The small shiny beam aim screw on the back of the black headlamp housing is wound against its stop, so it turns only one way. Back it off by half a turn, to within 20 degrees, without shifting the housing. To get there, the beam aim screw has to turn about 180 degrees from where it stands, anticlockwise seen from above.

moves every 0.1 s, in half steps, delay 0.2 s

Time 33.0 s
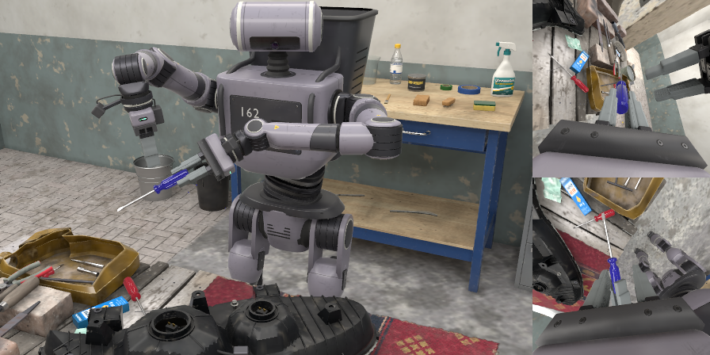C522 R433618569513599504470500595040e427576637 L444628566412538470452433557019e564604566

R504532502 L487506510476510499500
R504544502 L492504503488504499500
R506550501
R506546501
R504536502
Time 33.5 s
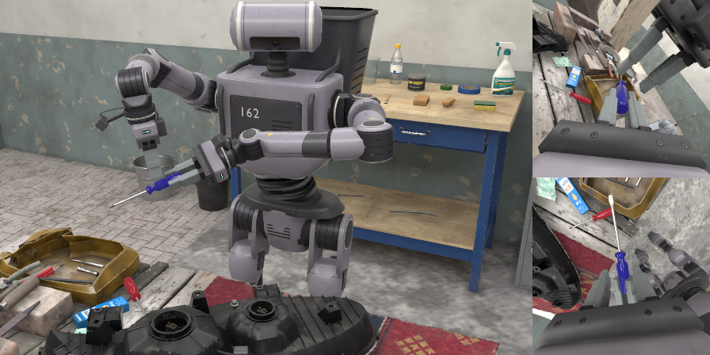C522 R435628569513599505470500595040e423577639 L440630569410531471458453578019e559606566

R502524502
R502512502500500500460
R502506500
hold
hold
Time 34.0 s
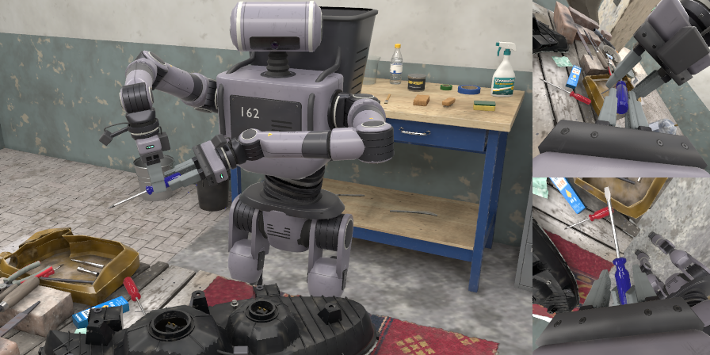C522 R435634569513599504470500595040e421579639 L440630569410531471458452577019e559606566

L500498504500502500500
hold
hold
hold
L498500502500502500521
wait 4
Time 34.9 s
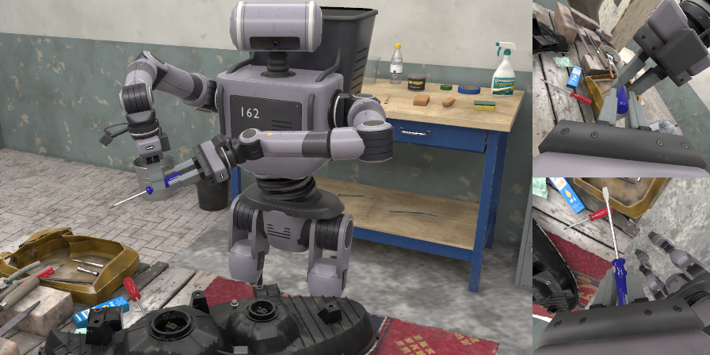C522 R435634569513599505470500595021e421579639 L440630569410531470458453577019e559606566

hold
hold
hold
hold
L515496504
L531490511
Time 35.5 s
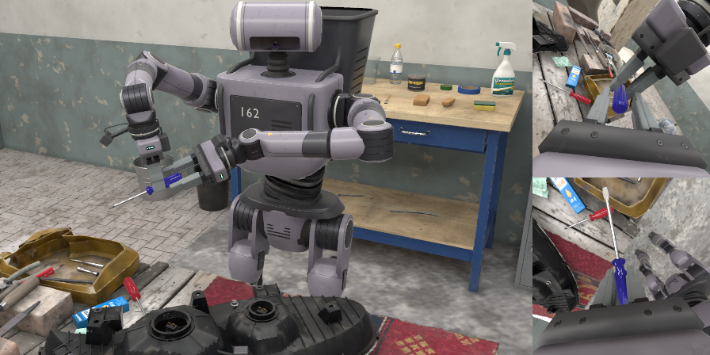C522 R435634569513599504470500595021e421579639 L440630569410531471459453578040e559606566

L550482514
R500500498500498500500 L564478517500500500515
R497508490496484500500 L576478512
R496518478492468501500 L581480501500500500540
R492532469488450499500 L587484482
